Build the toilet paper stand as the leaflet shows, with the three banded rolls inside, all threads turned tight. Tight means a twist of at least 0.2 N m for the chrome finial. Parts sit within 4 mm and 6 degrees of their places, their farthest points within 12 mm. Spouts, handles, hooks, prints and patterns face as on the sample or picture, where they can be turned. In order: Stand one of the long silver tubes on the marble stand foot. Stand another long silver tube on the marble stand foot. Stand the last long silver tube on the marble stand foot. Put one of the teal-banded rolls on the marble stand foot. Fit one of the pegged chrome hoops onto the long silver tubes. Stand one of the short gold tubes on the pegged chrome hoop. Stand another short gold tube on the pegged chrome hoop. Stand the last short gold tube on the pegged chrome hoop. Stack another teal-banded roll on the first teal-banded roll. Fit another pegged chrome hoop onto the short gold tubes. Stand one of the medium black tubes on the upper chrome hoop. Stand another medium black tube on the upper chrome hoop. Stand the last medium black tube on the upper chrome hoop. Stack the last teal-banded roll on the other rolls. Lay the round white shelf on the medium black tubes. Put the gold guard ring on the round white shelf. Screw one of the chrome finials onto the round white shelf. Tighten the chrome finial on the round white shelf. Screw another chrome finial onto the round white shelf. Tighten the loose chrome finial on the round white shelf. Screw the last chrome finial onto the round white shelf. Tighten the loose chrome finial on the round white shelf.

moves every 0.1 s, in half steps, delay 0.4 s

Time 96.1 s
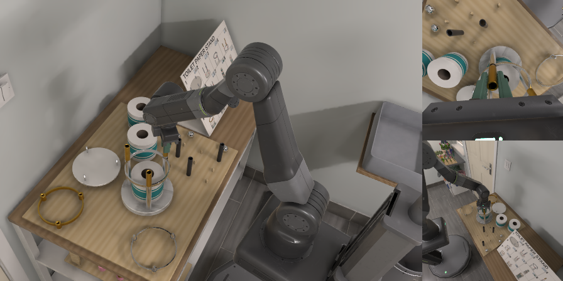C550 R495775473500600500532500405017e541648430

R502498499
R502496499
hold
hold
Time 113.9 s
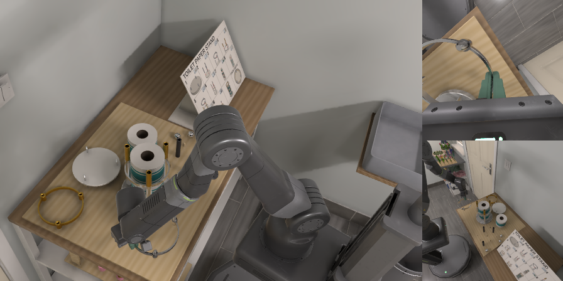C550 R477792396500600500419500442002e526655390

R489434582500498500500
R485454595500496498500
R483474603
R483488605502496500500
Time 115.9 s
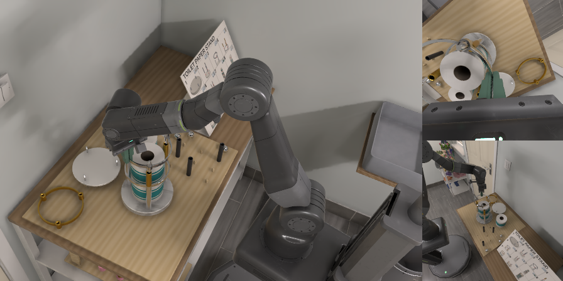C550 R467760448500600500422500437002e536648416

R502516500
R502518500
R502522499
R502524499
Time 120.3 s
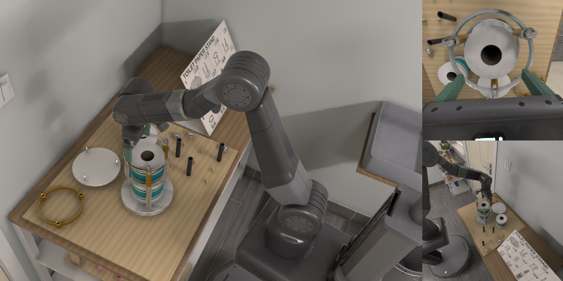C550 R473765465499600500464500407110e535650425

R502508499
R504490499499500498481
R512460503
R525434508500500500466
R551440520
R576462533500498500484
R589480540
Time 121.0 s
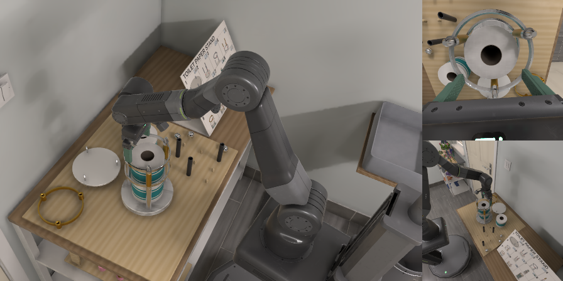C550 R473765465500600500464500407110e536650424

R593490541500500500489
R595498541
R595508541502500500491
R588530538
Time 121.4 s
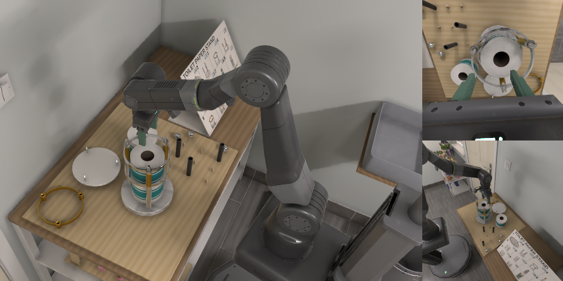C550 R483753469500600500464500407064e547644424

R576552533500500498496
R556574526
R535588517
R519598507
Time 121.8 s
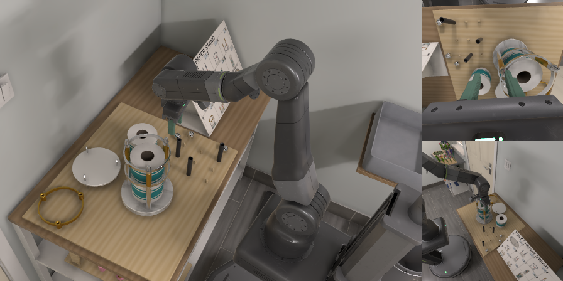C550 R501753477499600500464499407045e557640425

R508600502
R502594499
R500584498
R500564498
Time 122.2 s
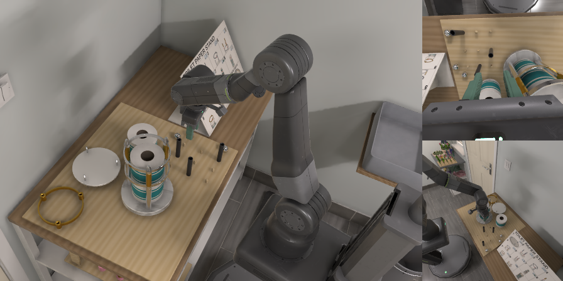C550 R516766484500600500464500407040e555643433

R500542498
R502518499
R502504499
hold
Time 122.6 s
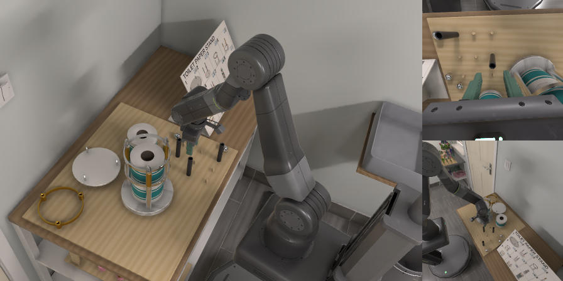C550 R517790485500600500464500407040e543652443

hold
hold
hold
R499498498
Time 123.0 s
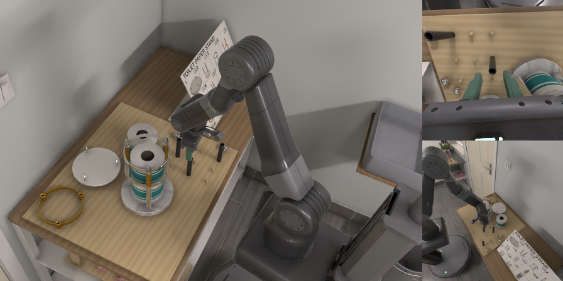C550 R517795485500600500464500407040e539655446

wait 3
R500512500
R500528500
R500540500
R502544499
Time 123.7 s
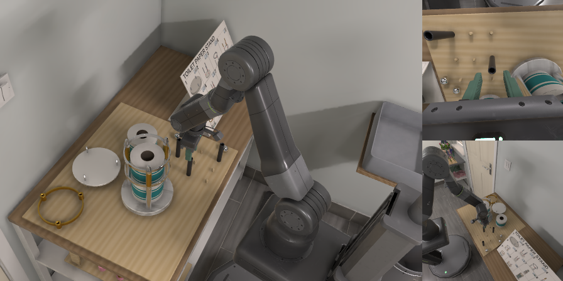C550 R517795484500600500464500407040e539655446

R502538499
R500528498
R500514498
hold
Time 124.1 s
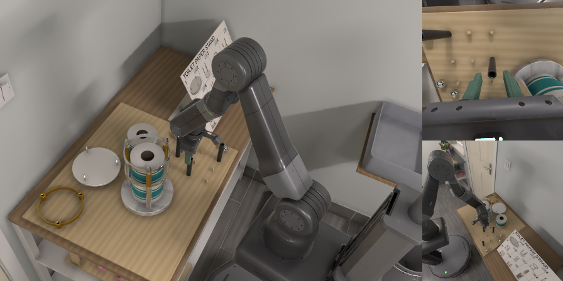C550 R517802485500600500464500407040e536659448

hold
R502498499500500500460
hold
hold
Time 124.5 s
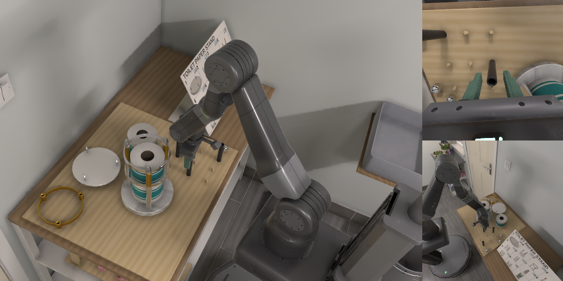C550 R517807485500600500464500407040e532663451

hold
hold
hold
hold
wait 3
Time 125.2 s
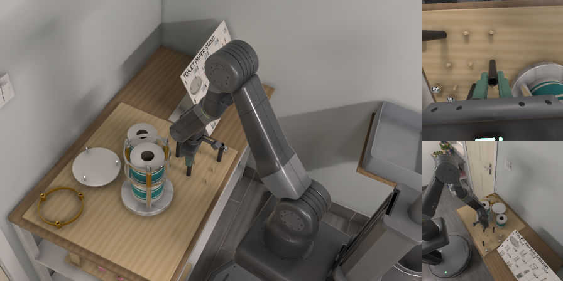C550 R517807485500600500464500407017e532663451

R500482500
R500462500
R500440498
R503422497
R502404499
R502394500
R500392498
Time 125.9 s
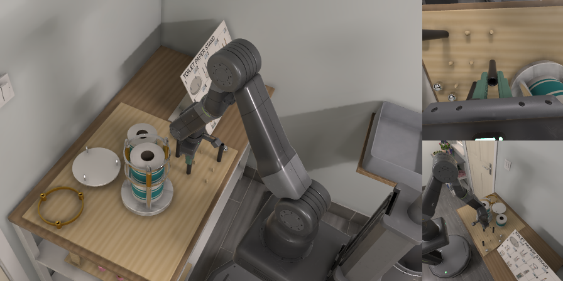C550 R517803485500600500464500407017e534661450

R500392498
R497392495
R494392490
R487396478
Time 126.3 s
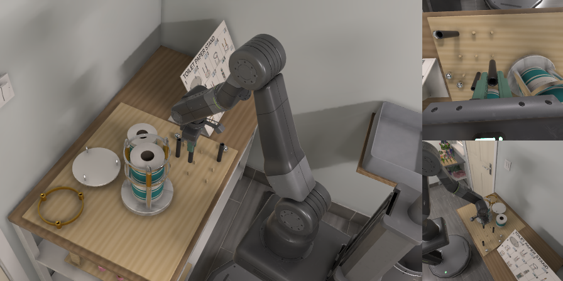C550 R517784485500600500464500407017e546649440

R477402466
R464412452
R454426442
R445444429
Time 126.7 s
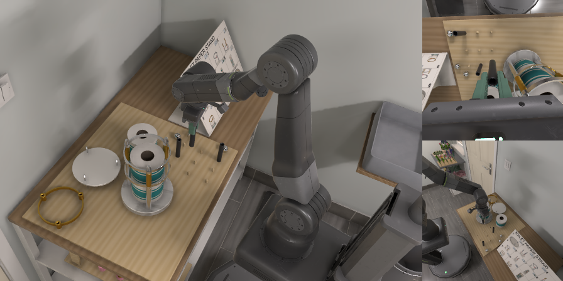C550 R516760484500600500464500407017e560640429

R439458421
R435470419
R436478417
R437484419
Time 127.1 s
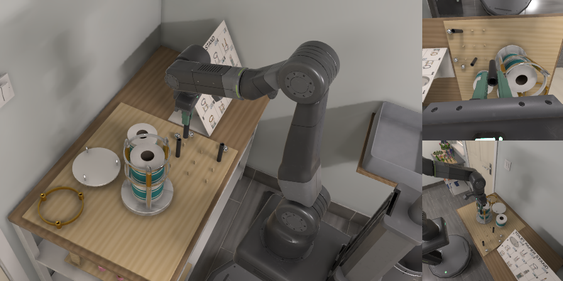C550 R510742476500600500464500407017e567636419

R444486427
R458488445
R472492464
R488496483
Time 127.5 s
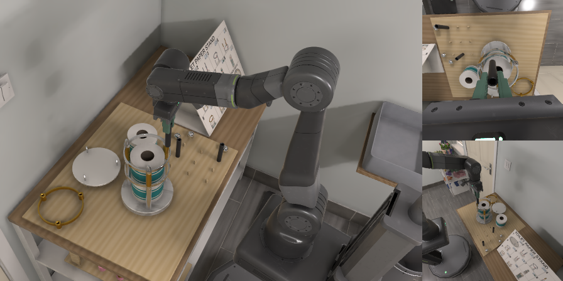C550 R496733459500600501464501407017e567636413

hold
hold
hold
hold
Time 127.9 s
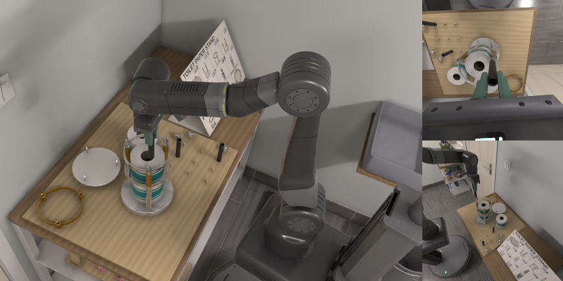C550 R484730444500600500464501407017e563636410

hold
hold
R504500501
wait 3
R500512500
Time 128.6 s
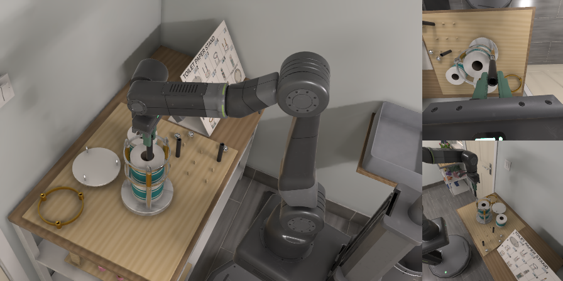C550 R484730443500600500464500407017e563636410

R500526500
R500540502
R500546502
R500538500
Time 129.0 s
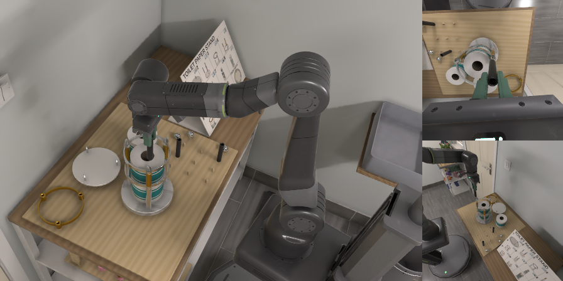C550 R484731443500600500464500407017e563636410

R500528498
R502522499
R502520500
R502524500
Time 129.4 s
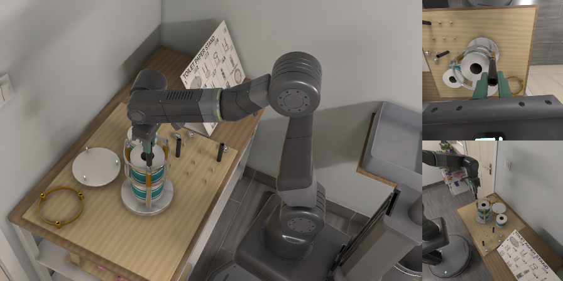C550 R484740444500600500464500407017e559638411

R502528500
hold
hold
R502502500
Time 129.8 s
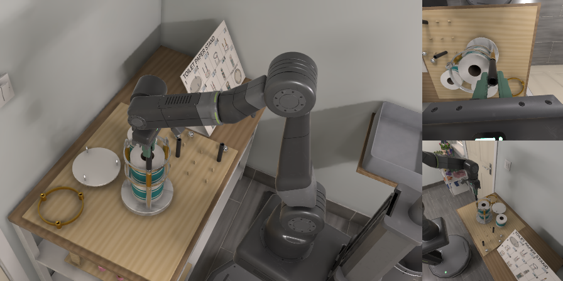C550 R483744444500600500464500407017e557638411

R502498500
R502496500
hold
hold
R502496499500500500519
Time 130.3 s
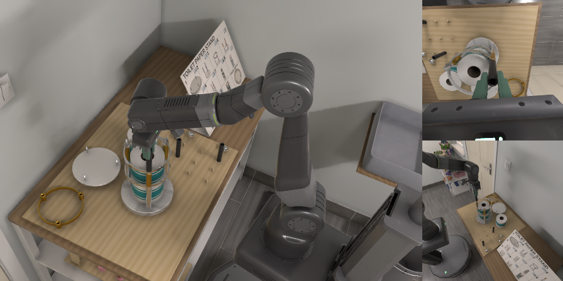C550 R483746444500600500464500407017e556639412

hold
hold
hold
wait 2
R502492500
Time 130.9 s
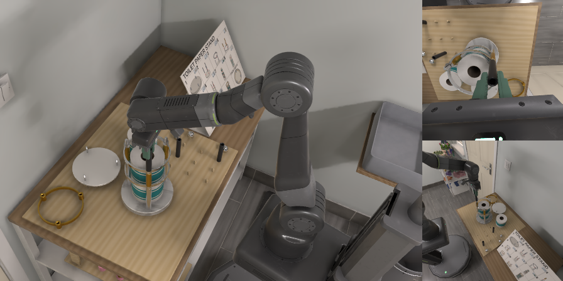C550 R483746444500600500464500407017e556639412

R502476500
R504452501
R505430503
R508430518
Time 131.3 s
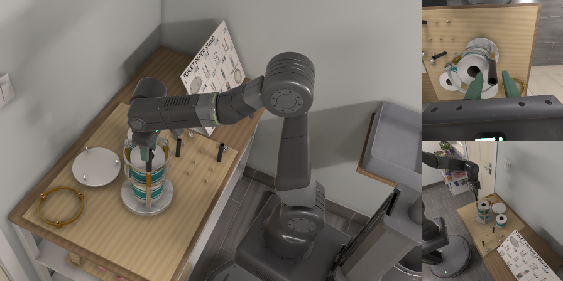C550 R483745444500600500464500407036e556639411

R517450539
R525484559
R529520575
R531544584500500500503
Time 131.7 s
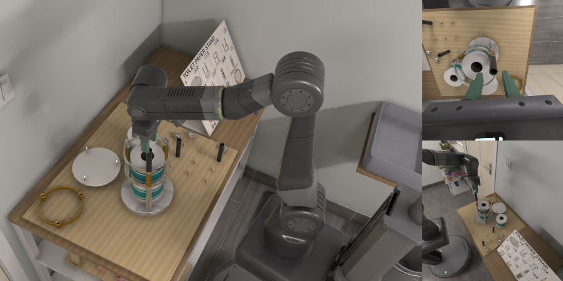C550 R484734444500600500464500407036e561637411

R533552586
R533554586
R533554586
R533554584
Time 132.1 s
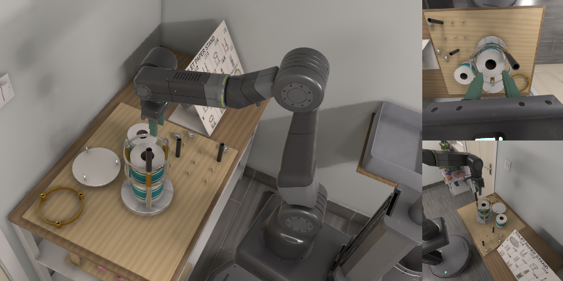C550 R489733458500600500464500407036e562637414

R533554584
R532556582
R529562577
R527572568
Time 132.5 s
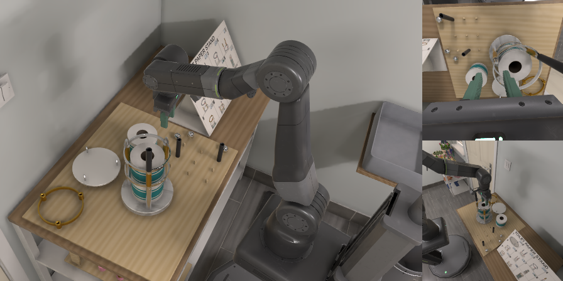C550 R496745478500600499464499407039e557640423

R523580557
R518588545
R513594532
R509596521
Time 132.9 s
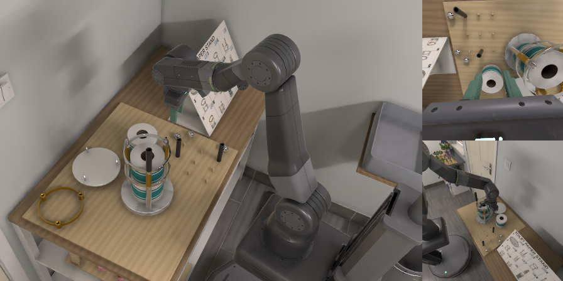C550 R502759495500600499464499407039e551645435

R506594510
R503578503
R500554498
R501530496
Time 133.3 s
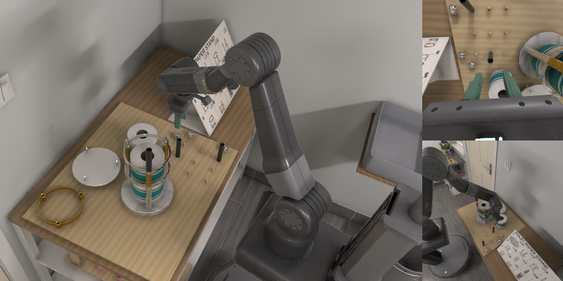C550 R506777504500600499464499407039e543654448

hold
R502500499
hold
hold
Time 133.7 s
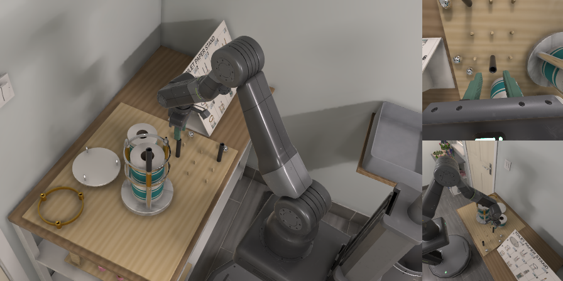C550 R506794506500600499464499407039e536663456

hold
hold
R499498496
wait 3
R500516500
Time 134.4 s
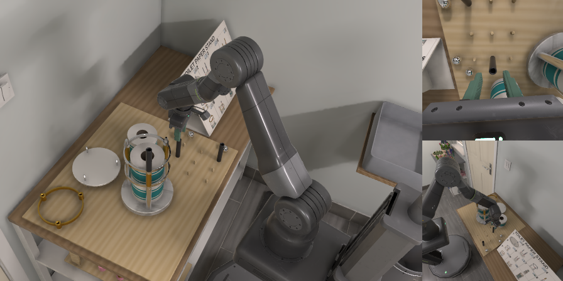C550 R506795506500600500464500407039e536664456

R498534500
R498552500
R499558498
R500550498
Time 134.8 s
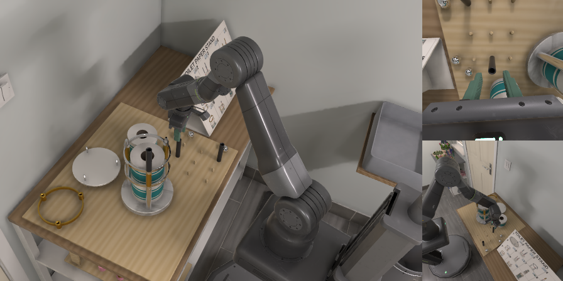C550 R506795505500600500464500407039e536664456

R500532498
R502516499
hold
hold
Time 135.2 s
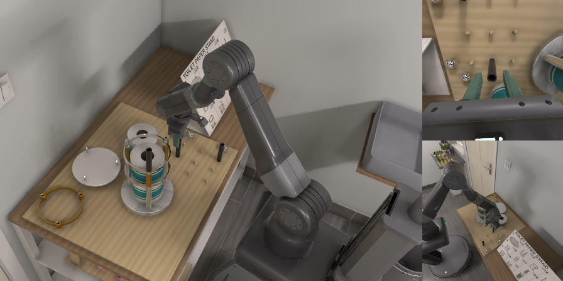C550 R505806505500600499464500407039e531670460

R500498498502500500461
hold
hold
hold
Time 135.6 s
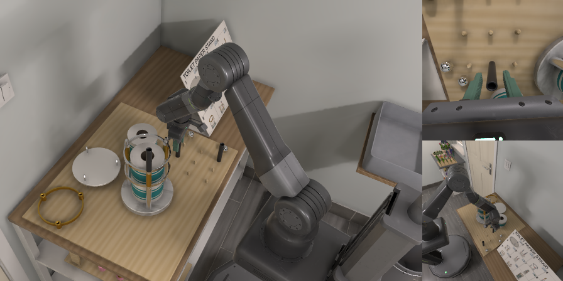C550 R506811505500600500464500407039e529674462

hold
hold
hold
hold
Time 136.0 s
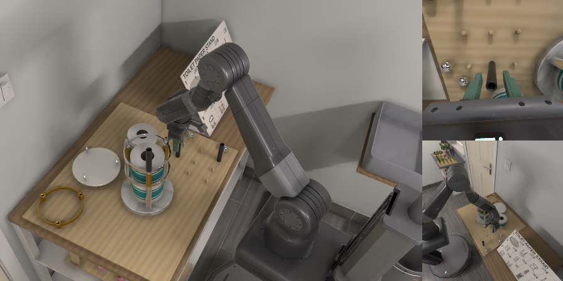C550 R506811505500600500464500407039e529673461

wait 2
R500482498
R500462498
R500438498
R502422499
R502404499
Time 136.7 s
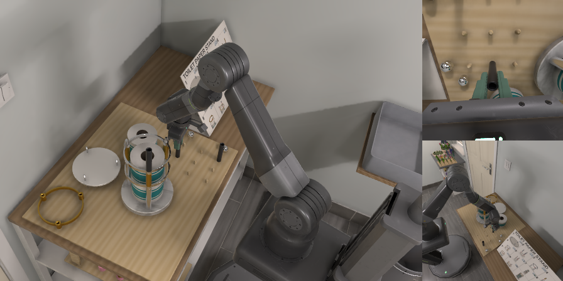C550 R506811505500600500464500407017e529673461

R500394498
R500390498
R499392496
R492394490
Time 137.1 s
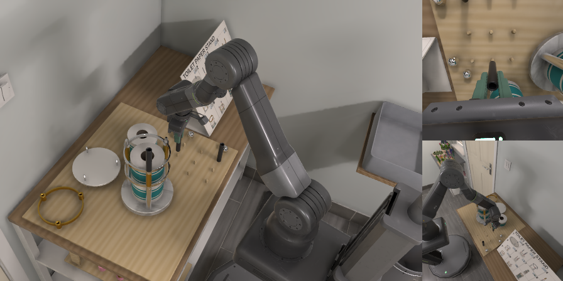C550 R505801505500600500464500407017e534666457

R483396484
R472400473
R462408462
R450420451
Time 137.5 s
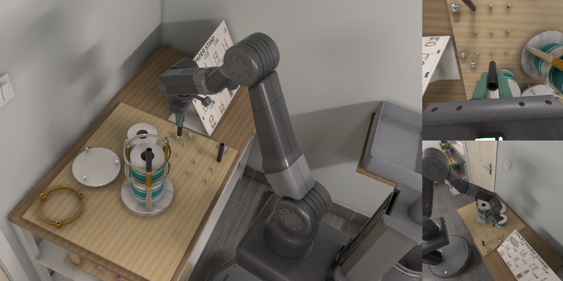C550 R505775505500600501464500407017e544654448

R442434443
R433448437
R428458431
R427466429
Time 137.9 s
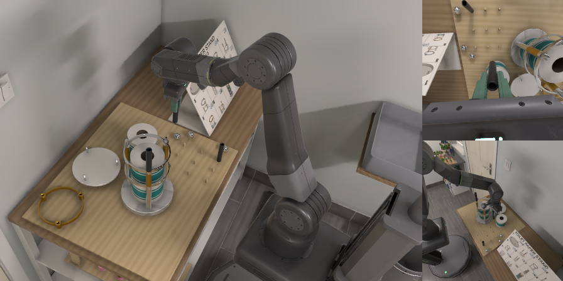C550 R501756501500600501464500407017e550647438

R427470429
R428474431
R435476437
R452482453
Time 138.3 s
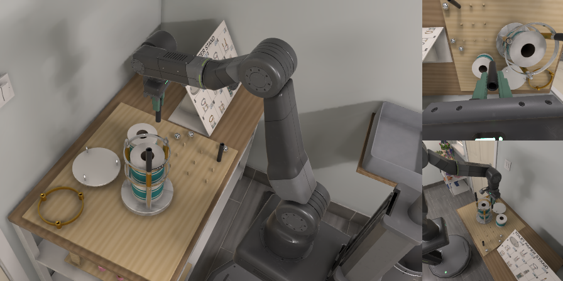C550 R485741486500600501464501407017e548645429

R470488470
R487492485
hold
hold
